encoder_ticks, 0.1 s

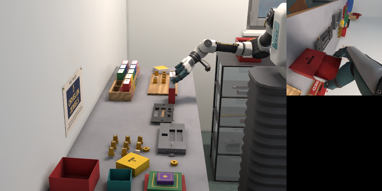R joints -3 53 109 90 -45 -110, 493 -337 133, 81 1 -59, -2 100 -1, 81, tips 15 -1 125, 23 95 126, 6 94 125, -10 43 56, -22 41 51. Torso joints 387. Base. Camera 504 1637 738, 7 -94 -34, -100 -8 0
2014,2654,3283,3076,1532,799,81,15,-1,125,23,95,126,6,94,125,-10,43,56,-22,41,51,387,0,0,2048

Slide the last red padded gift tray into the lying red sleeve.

2011,2657,3275,3095,1536,786,65,15,11,126,23,90,127,6,87,125,-10,43,56,-21,41,51,387,0,0,2048
